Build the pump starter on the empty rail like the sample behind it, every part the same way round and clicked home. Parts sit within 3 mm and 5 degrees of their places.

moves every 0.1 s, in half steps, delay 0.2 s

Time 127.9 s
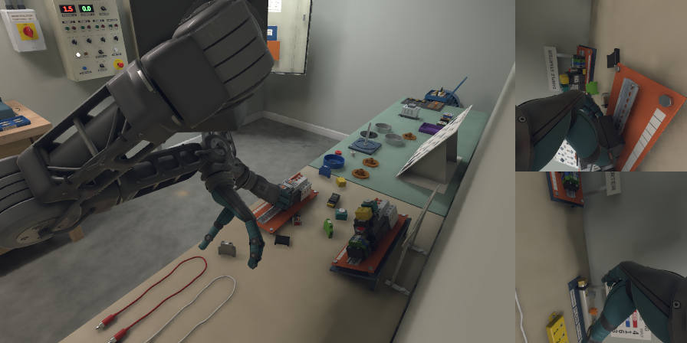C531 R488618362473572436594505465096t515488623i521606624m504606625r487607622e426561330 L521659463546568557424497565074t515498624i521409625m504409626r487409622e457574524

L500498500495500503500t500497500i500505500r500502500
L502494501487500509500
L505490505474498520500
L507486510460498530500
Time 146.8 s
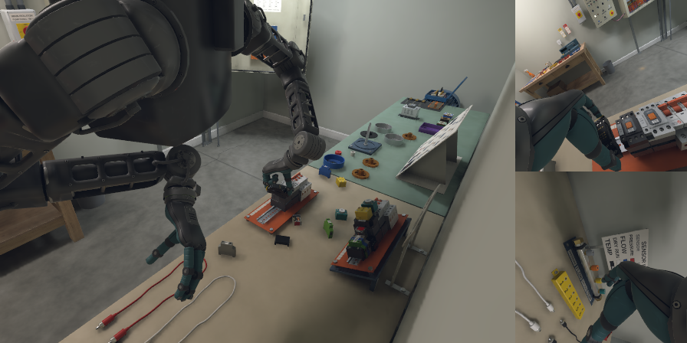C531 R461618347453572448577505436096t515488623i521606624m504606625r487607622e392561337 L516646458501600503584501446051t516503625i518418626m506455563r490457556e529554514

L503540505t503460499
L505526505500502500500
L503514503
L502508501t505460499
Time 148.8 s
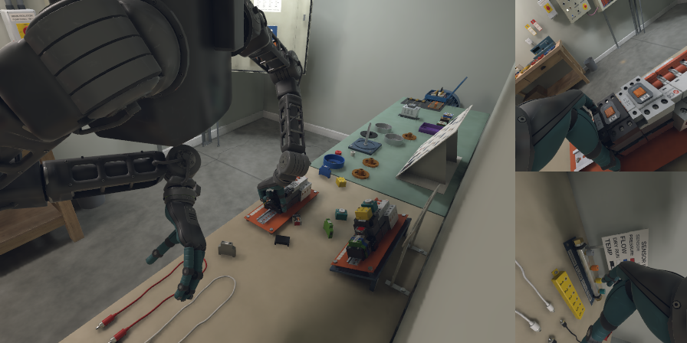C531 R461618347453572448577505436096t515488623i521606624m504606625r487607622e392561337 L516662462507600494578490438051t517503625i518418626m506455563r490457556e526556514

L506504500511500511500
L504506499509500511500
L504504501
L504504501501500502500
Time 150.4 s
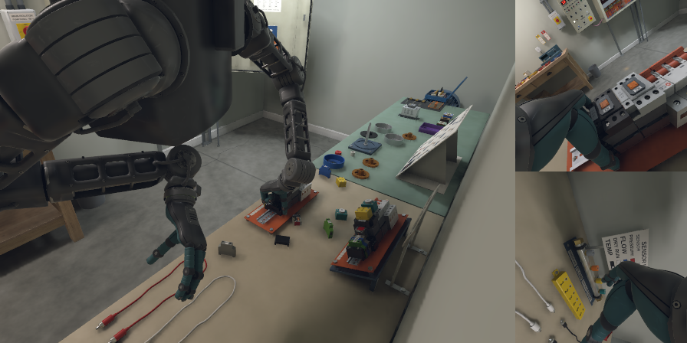C531 R461618347453572448577505436096t515488623i521606624m504606625r487607622e392561337 L517663462501600501578500437050t516501625i515416624m506455563r490457556e529559510

L498492501
hold
L498496501
hold
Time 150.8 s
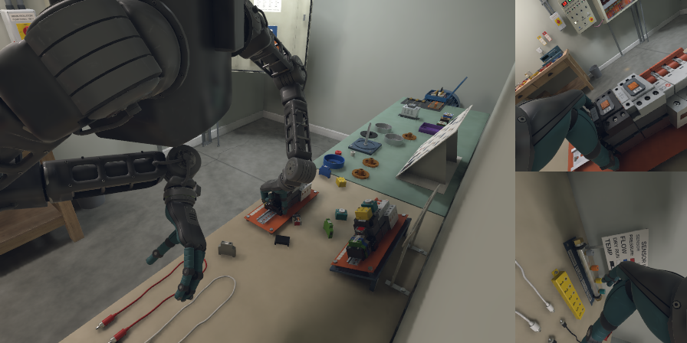C531 R461618347453572448577505436096t515488623i521606624m504606625r487607622e392561337 L517662462500600501578501437050t516501625i516416624m506455563r490457556e529558511

hold
L500498500
L500496500
L500496500
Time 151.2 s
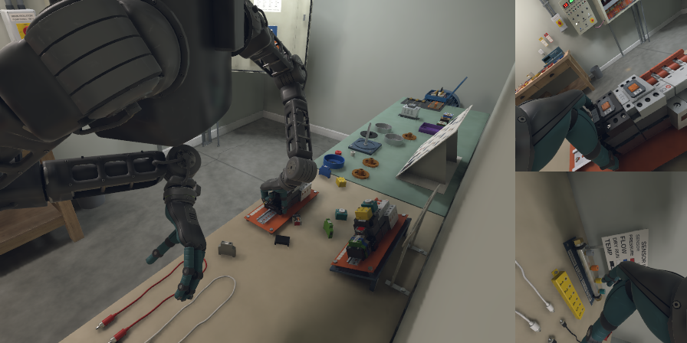C531 R461618347453572448577505436096t515488623i521606624m504606625r487607622e392561337 L517662462499600501578502437050t515500625i516415624m506455563r490457556e529558511

hold
hold
hold
L500496500
L499492498
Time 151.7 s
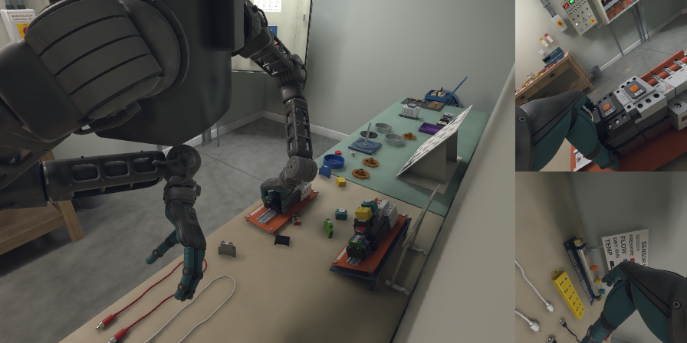C531 R461618347453572448577505436096t515488623i521606624m504606625r487607622e392561337 L517661462499600501578502437050t515500625i516415624m506455563r490457556e529558511

L499488498
L499490498502500501500
L498494499
hold
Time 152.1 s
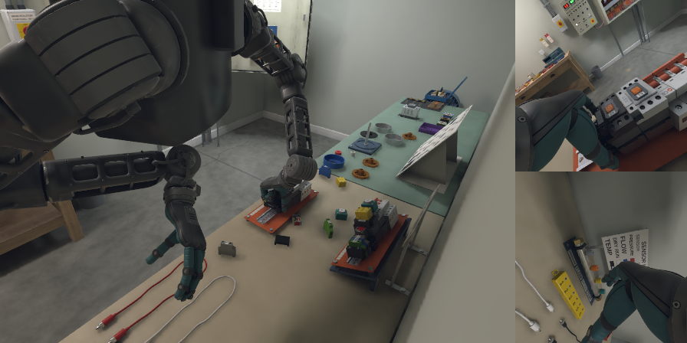C531 R461618347453572448577505436096t515488623i521606624m504606625r487607622e392561337 L516659461498600502578502437050t515500625i516415624m506455563r490457556e529557511

hold
L500500500
hold
Lt504451494
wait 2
L498502499493502496500
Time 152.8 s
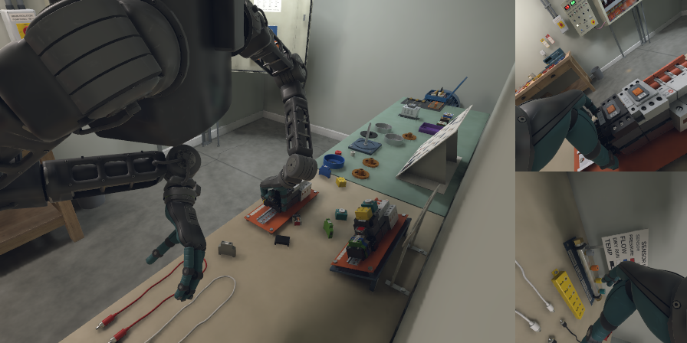C531 R461618347453572448577505436096t515488623i521606624m504606625r487607622e392561337 L516659461498600502578503437050t516500625i516415624m506455563r490457556e529557511

L496506499488504492500
L496508505488502490500
L498510506490500491500
L500510506
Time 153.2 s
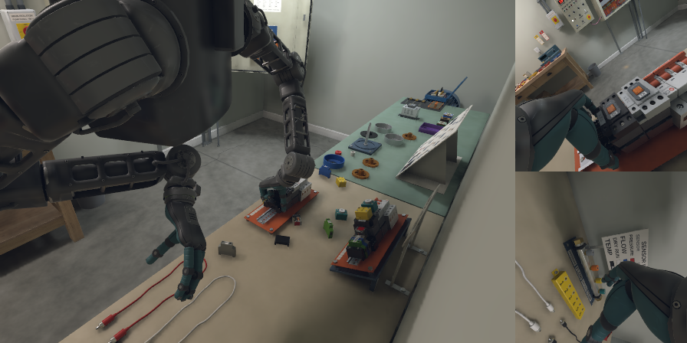C531 R461618347453572448577505436096t515488623i521606624m504606625r487607622e392561337 L516660461503600496577495436050t516500626i515415624m506455563r490457556e528556513

L501510504499500498500
L504506501
L504502499
L509500498
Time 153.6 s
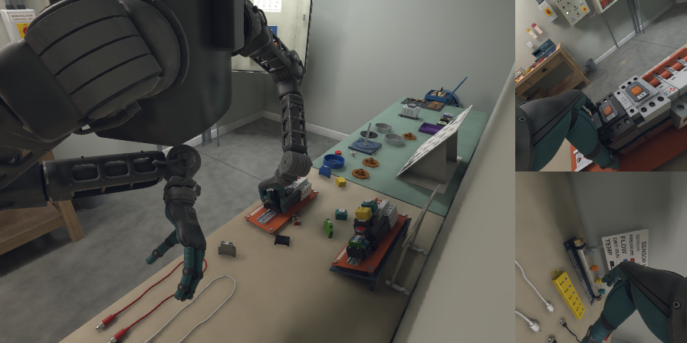C531 R461618347453572448577505436096t515488623i521606624m504606625r487607622e392561337 L516662462505600493577492437050t516500626i515415624m506455563r490457556e527555514

L509500496501500502500
L507502498505500505500
L507502498507500510500
L504506499509500513500
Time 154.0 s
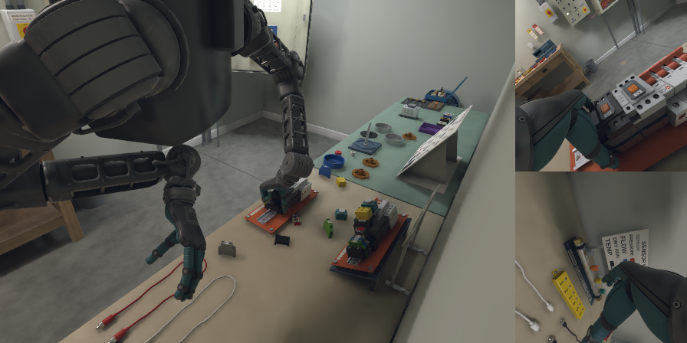C531 R461618347453572448577505436096t515488623i521606624m504606625r487607622e392561337 L517662462503600495577494437049t516499626i515414624m506455563r490457556e528556513

L504508499509500511500
L504506501507500506500
hold
hold
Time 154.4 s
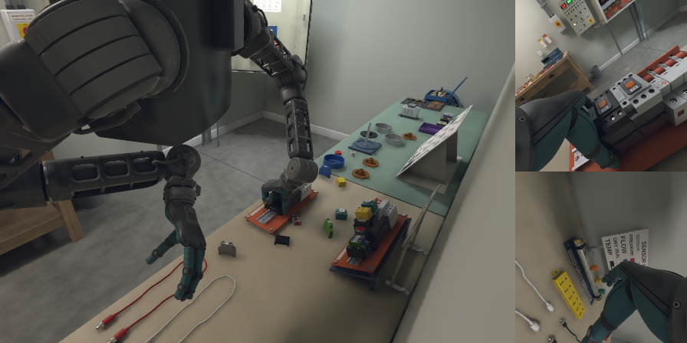C531 R461618347453572448577505436096t515488623i521606624m504606625r487607622e392561337 L517663461498600501577502436049t516500626i515415624m506455563r490457556e529558510

L501514502501500504500t503450494i506553483
L501522504t503449493i506553482
L501526504t502448492
L498532506
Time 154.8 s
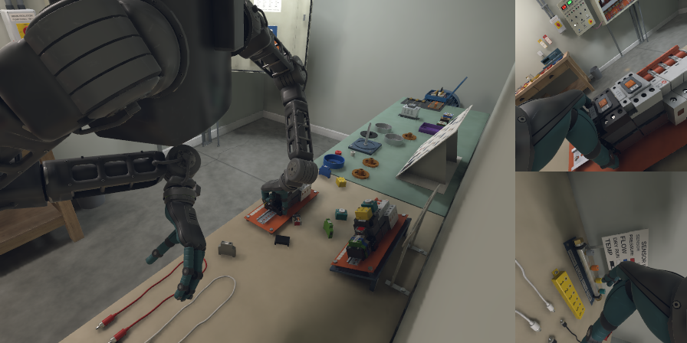C531 R461618347453572448577505436096t515488623i521606624m504606625r487607622e392561337 L517663461498600501577502436049t516499626i515414624m506455563r490457556e529559510

L498532506
L498532506
hold
hold
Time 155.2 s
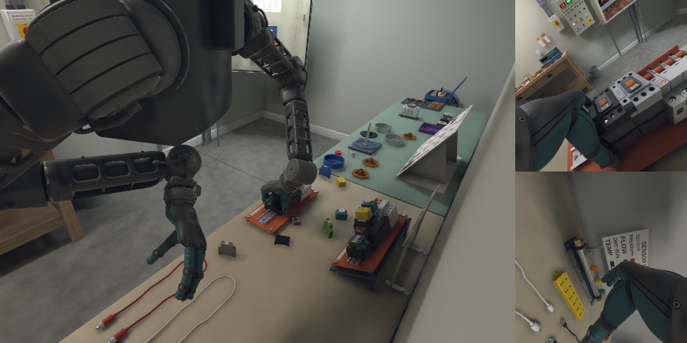C531 R461618347453572448577505436096t515488623i521606624m504606625r487607622e392561337 L517664461500600501577501436049t516498626i515413624m506455563r490457556e529559509

L498520506
L499512504
L499502504
L501494504
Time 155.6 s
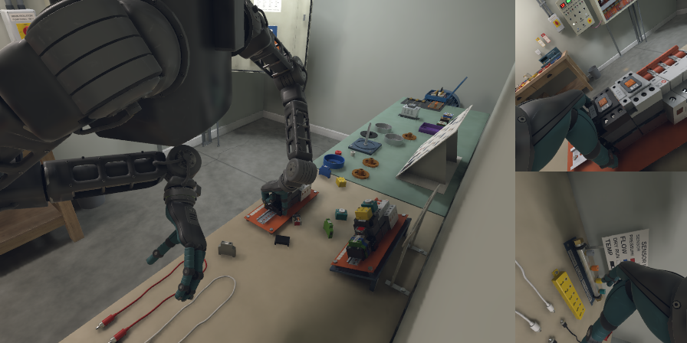C531 R461618347453572448577505436096t515488623i521606624m504606625r487607622e392561337 L517663461499600501577501436049t516498626i515414624m506455563r490457556e529559510

hold
L501496504
L499498504
hold
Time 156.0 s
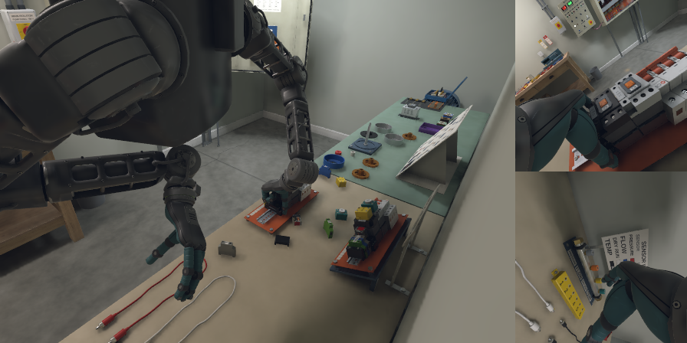C531 R461618347453572448577505436096t515488623i521606624m504606625r487607622e392561337 L517663461497600501577503436049t516498626i516413624m506455563r490457556e530559510

hold
L499498504
L499496504
hold
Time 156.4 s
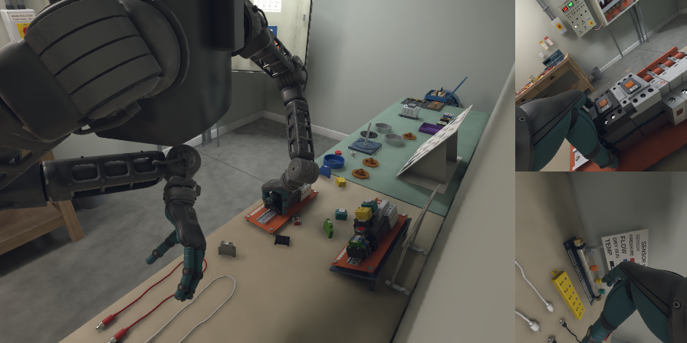C531 R461618347453572448577505436096t515488623i521606624m504606625r487607622e392561337 L517662461496600501577504436049t515498626i515413624m506455563r490457556e530559510

hold
hold
L501496498
L499490498
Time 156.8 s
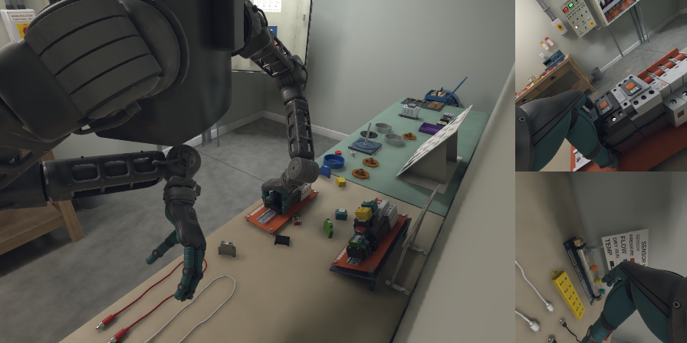C531 R461618347453572448577505436096t515488623i521606624m504606625r487607622e392561337 L517662462496600501577504436049t515498626i515413624m506455563r490457556e530558510

L499488498
L499490498
L499494498
hold
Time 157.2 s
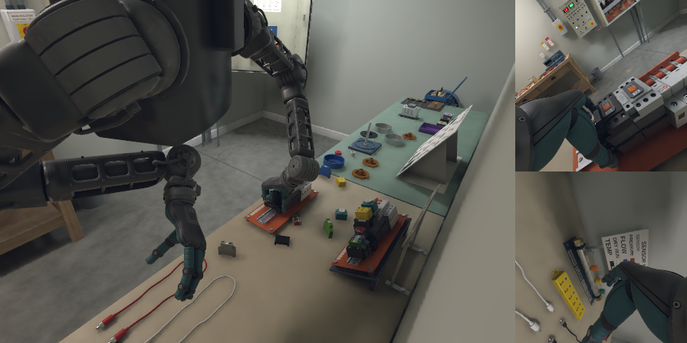C531 R461618347453572448577505436096t515488623i521606624m504606625r487607622e392561337 L517660461496600501577504436049t515498626i515413624m506455563r490457556e530557511

hold
L500500500
hold
Lt505449493
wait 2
L496502501494498490500
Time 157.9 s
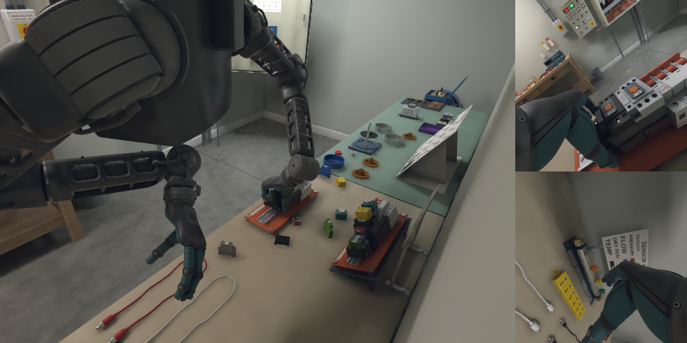C531 R461618347453572448577505436096t515488623i521606624m504606625r487607622e392561337 L517659461496600501577504436048t515497626i515412624m506455563r490457556e530557511

L492506500489496480500
L490508506489496480500t503453492i506557482
L496508507491500487500
L500510506495500495500
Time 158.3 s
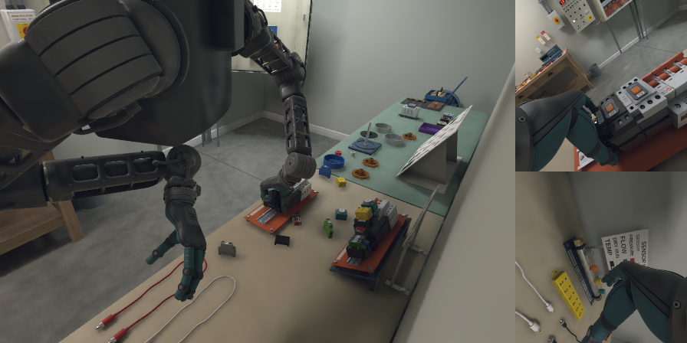C531 R461618347453572448577505436096t515488623i521606624m504606625r487607622e392561337 L516660461506600495578492438047t516496626i515411623m506455563r490457556e527555514

L503510503
L504506499
L507502498
L509500498
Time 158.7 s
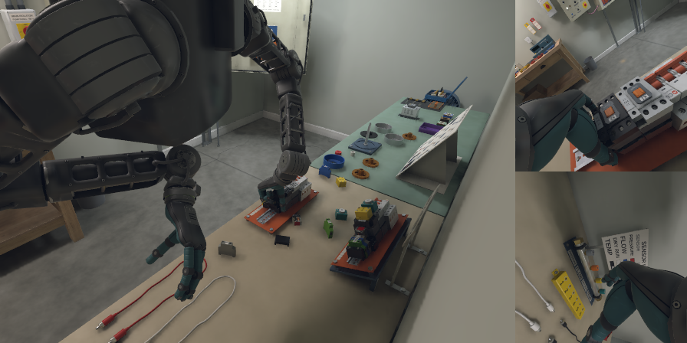C531 R461618347453572448577505436096t515488623i521606624m504606625r487607622e392561337 L516662462508599493578489438047t516496626i516411623m506455563r490457556e526555515

L509500498502500501500
L509502498505500505500
L507502498509500511500
L504504499511500513500
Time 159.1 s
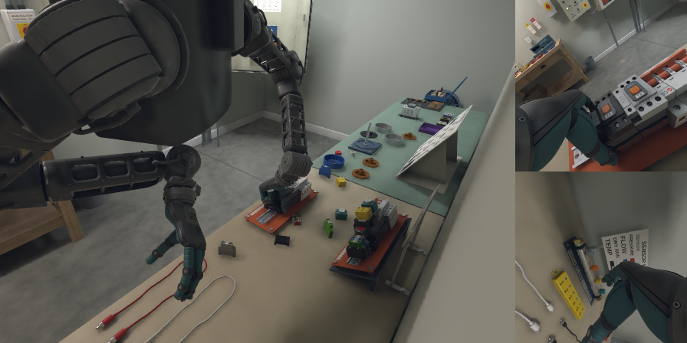C531 R461618347453572448577505436096t515488623i521606624m504606625r487607622e392561337 L517662461508600494578490438047t516496626i516411623m506455563r490457556e527556513

L501506502509500511500
L501506502
hold
L501506504501500502500
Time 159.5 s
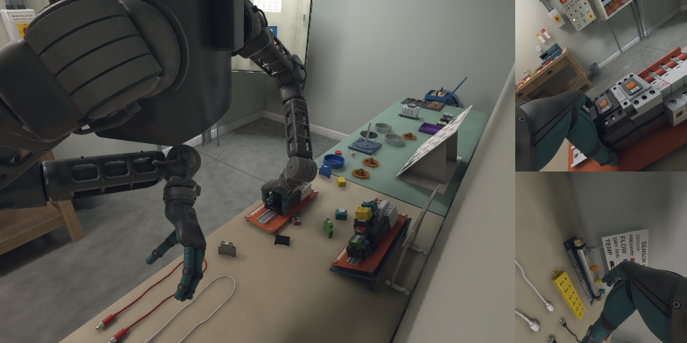C531 R461618347453572448577505436096t515488623i521606624m504606625r487607622e392561337 L518663461501600500578500438048t515496626i516411623m506455563r490457556e529558510

hold
Lt503464497i504545491
Lt501488501i501516500
Lt500501500i500499500
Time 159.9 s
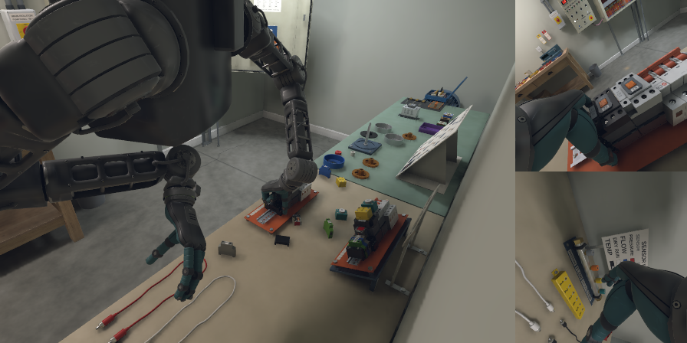C531 R461618347453572448577505436096t515488623i521606624m504606625r487607622e392561337 L518663461501600501578500438048t515496626i516411624m506455563r490457556e529559510

Lt500502500i499496499
Lt500503500i499494500
Lt501509498i500487500m500501505r500502504
Lt501512497i499491501m500502507r500501505
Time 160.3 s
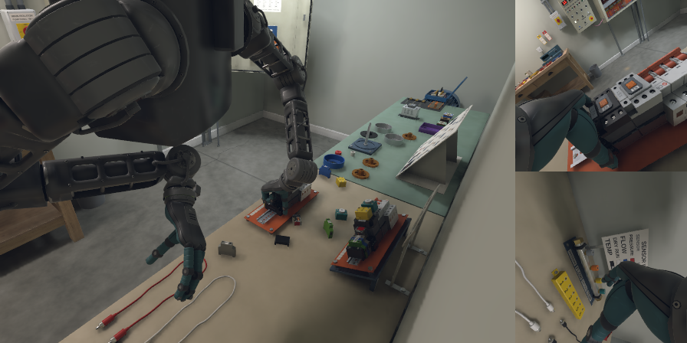C531 R461618347453572448577505436096t515488623i521606624m504606625r487607622e392561337 L518663461501600501578500437053t514500626i516408623m506455563r490457556e529559510

Lt502513496i500496501m500502507r500501505
Lt502511496i500502501m500500506r500501506
Lt502508497i500502501m500499504r500501505
Lm500499503r500501504
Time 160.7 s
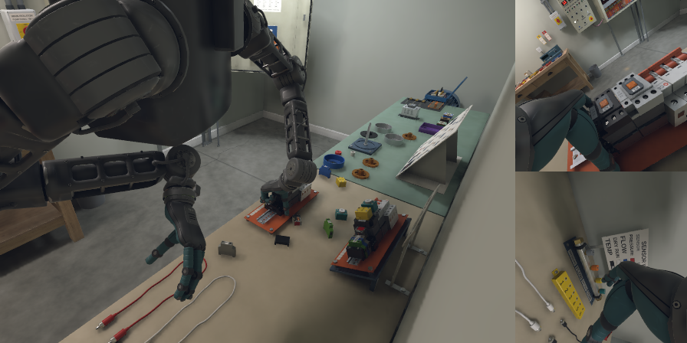C531 R461618347453572448577505436096t515488623i521606624m504606625r487607622e392561337 L517663461501600501578500437069t514512623i515398624m506458570r490459561e529559510

L505502497507500498500t501502499
L504500495515500492500t502500500
L500498492518502488500t503498501
L496496493518502488500t499495502
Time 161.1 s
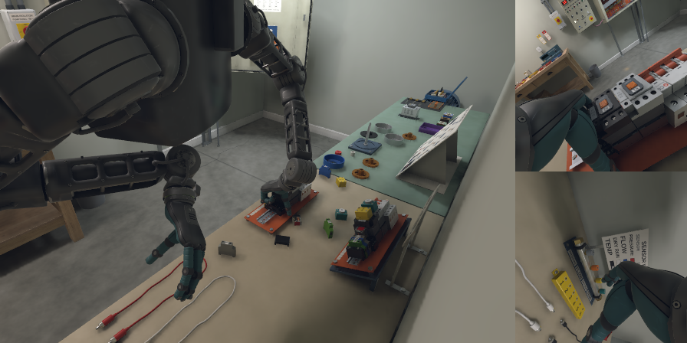C531 R461618347453572448577505436096t515488623i521606624m504606625r487607622e392561337 L518663461503600504578500437074t516518621i515400625m506457574r490460566e530560508

Lt498492503
L499500498505500497500t499491503
L499500502t499493502
L500500500500500500500
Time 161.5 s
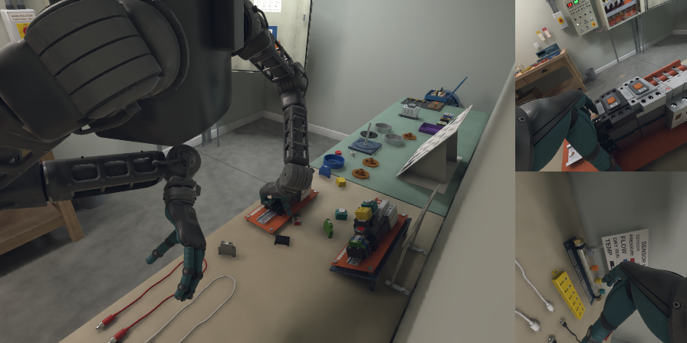C531 R461618347453572448577505436096t515488623i521606624m504606625r487607622e392561337 L518663460510599514577501436068t516512623i515400625m506456574r490460566e530563505

L500500500
hold
hold
hold
Lt500495500i500506500
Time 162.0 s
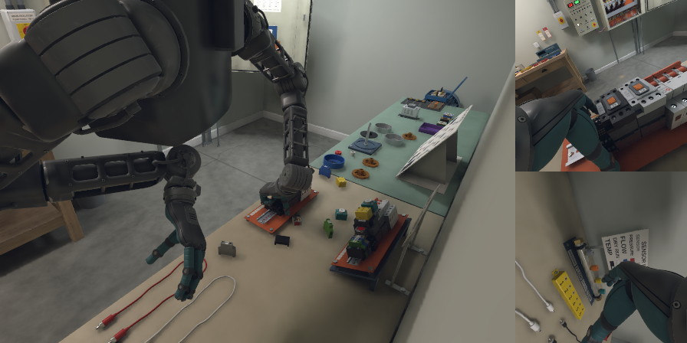C531 R461618347453572448577505436096t515488623i521606624m504606625r487607622e392561337 L518663460510598514577501437061t515505625i515402625m506456574r490460566e530563506

hold
Li500505500
Lt500496500i500505500
Lt500496500i500505500
Lt500496500i500505500
Lt500496500i500499500
Lt501481500i501520500m500500499r500500499
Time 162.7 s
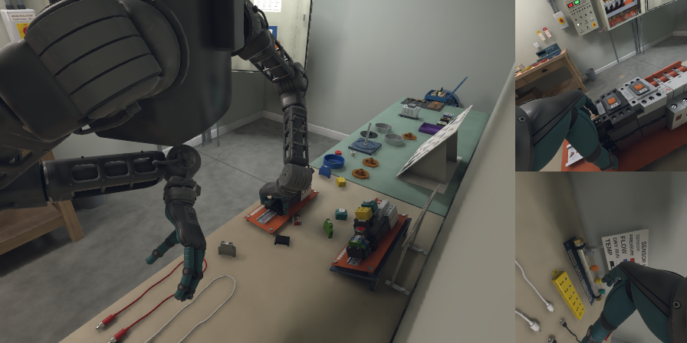C531 R461618347453572448577505436096t515488623i521606624m504606625r487607622e392561337 L518663461510598514577501437051t515498625i515409625m506456574r490460566e530563506

Lt502460495i503541494m500500497r500500497
Lt504445486i506557483
Lm500500497r500500497
Lt504444484i506556482m500500497r500500497
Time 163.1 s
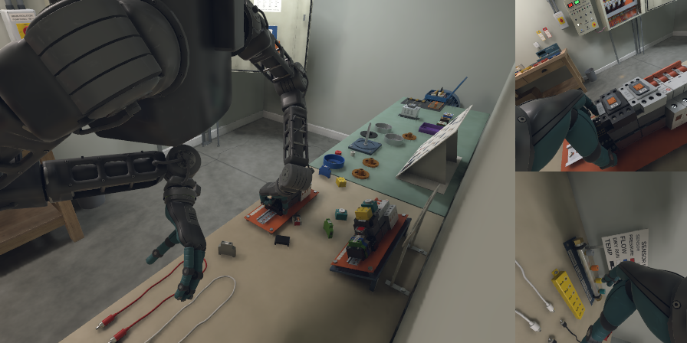C531 R461618347453572448577505436096t515488623i521606624m504606625r487607622e392561337 L518663461510598514577501437047t515496625i515411625m506456572r490460563e530563506

Lm500500497
Lt504447485m500500497r500500497
hold
Lt504449485i505560482m500500497r500499497
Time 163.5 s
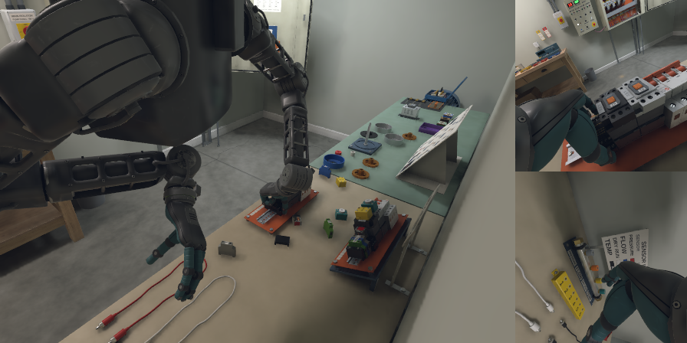C531 R461618347453572448577505436096t515488623i521606624m504606625r487607622e392561337 L518663460511598514577501437045t515492625i517407624m506456568r490460561e530563505

hold
L497504503m500500497r500499498
L495510503
L495514505
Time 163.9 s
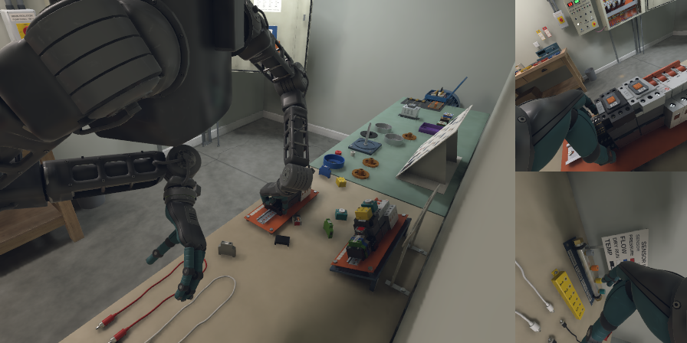C531 R461618347453572448577505436096t515488623i521606624m504606625r487607622e392561337 L519663460511598514577501437045t515492625i513408623m506456565r490459557e530563505

L495518505i508560484m500499499r500498499
L494526507
L494532507t504448484i507558486
hold
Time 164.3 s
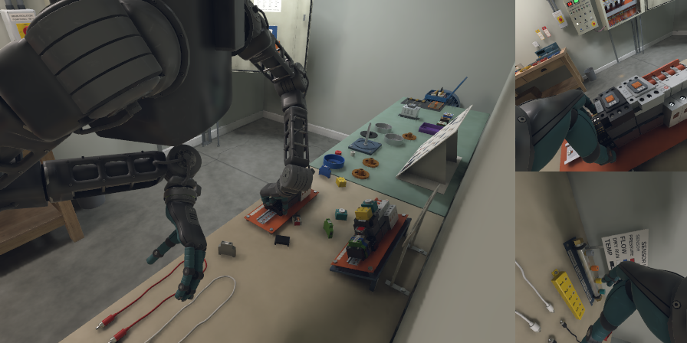C531 R461618347453572448577505436096t515488623i521606624m504606625r487607622e392561337 L519664460511598514577500436045t516492625i514407623m506456563r490457556e530564505

L493524509
hold
hold
L493516509
L493508509
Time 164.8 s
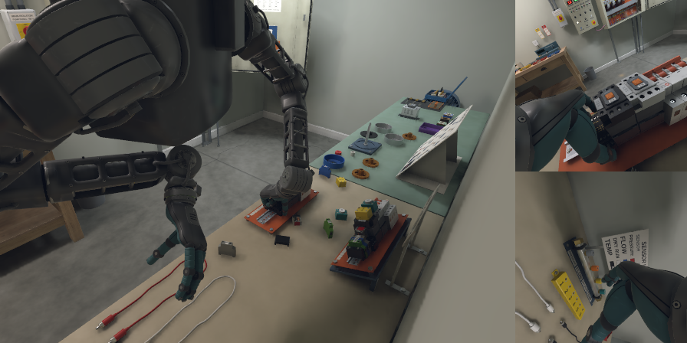C531 R461618347453572448577505436096t515488623i521606624m504606625r487607622e392561337 L519665460511598513578500437045t517491625i517406623m506455563r490457556e530564505

L494500507
L494496507
L494496507
hold
L496496505
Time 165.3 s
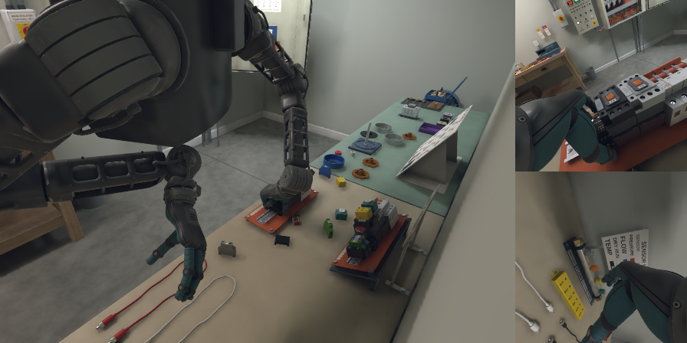C531 R461618347453572448577505436096t515488623i521606624m504606625r487607622e392561337 L519664460511598514578500437045t517491625i517406623m506455563r490457556e530564505

hold
hold
L495494505
hold
L495492505
hold
hold
L496494505
L499494504
L499492502
L500492500
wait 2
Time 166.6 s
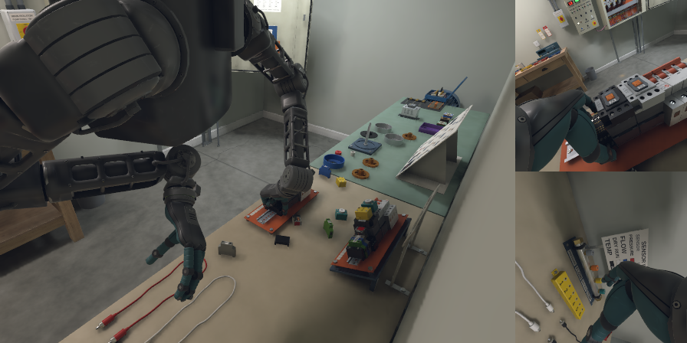C531 R461618347453572448577505436096t515488623i521606624m504606625r487607622e392561337 L519664460511598514578500437045t516491625i517406623m506455563r490457556e530564505

L499494502t502461491i502547493
Lt501486499i500516501
L500496500t500501500i501499500
L501500498t501502499i502496499
Lt500503499i501494499
Lt499518498i500488499m500501505r500502504
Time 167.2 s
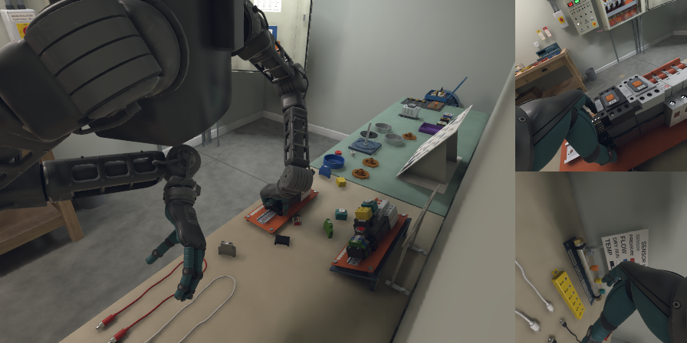C531 R461618347453572448577505436096t515488623i521606624m504606625r487607622e392561337 L519664460510598514577501437049t517493625i517404623m506455563r490457556e530564505

L500498500t499517499i499490500m500500506r500503506
L500492500t499510500i499499502m500500506r500502507
L499480498500498500500t499500501i498507503m500500506r500501506
L494468492i499507502m500501505
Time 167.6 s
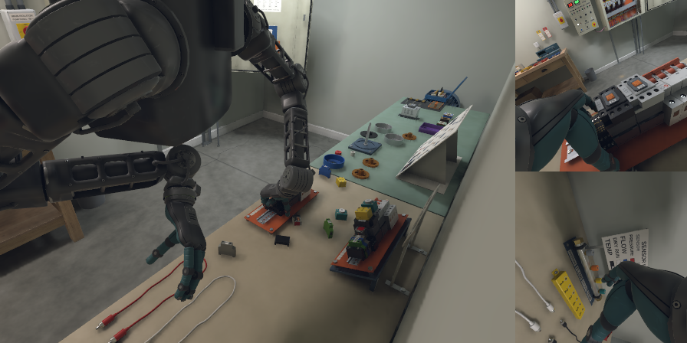C531 R461618347453572448577505436096t515488623i521606624m504606625r487607622e392561337 L519663460510598514577501437070t516509623i516392623m506456568r490459560e531564505

L485460479502492501500t500497500r500500503
L473458463502486499500t500498500i500501500
L457466444502482499500m500500501
L445476429502480499500
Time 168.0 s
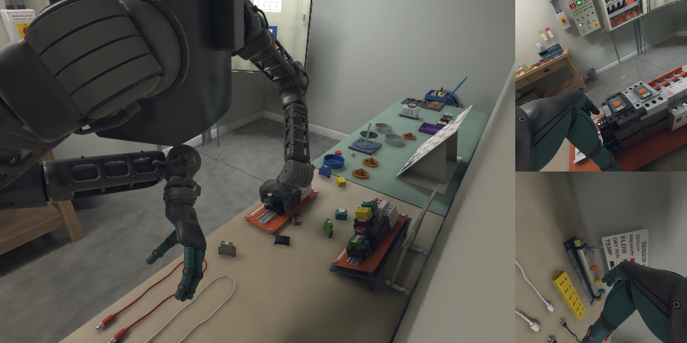C531 R461618347453572448577505436096t515488623i521606624m504606625r487607622e392561337 L516655456510598516581501441061t515506624i515404626m506457574r490460566e531563505

L438484416502480499500
L433490413504480499500e500550440
L429494412504482499500
L432496410502482499500
